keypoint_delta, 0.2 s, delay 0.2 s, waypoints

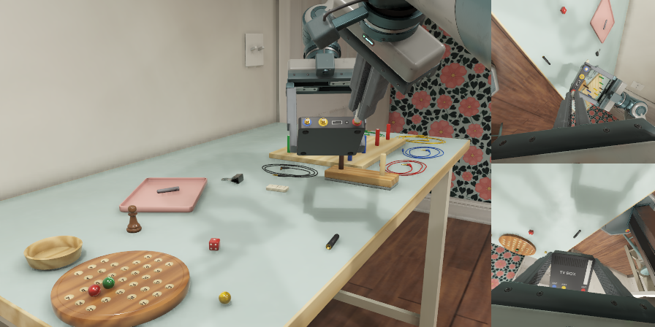R 133 162 727, -5 74 -67, 100 0 -8, 99. L 162 85 621, 6 65 75, -55 -61 57, 8. Camera 317, -1 26 97, 100 2 0

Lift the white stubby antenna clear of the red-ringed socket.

R499499501520500498482500501 L500500500503507493499494504
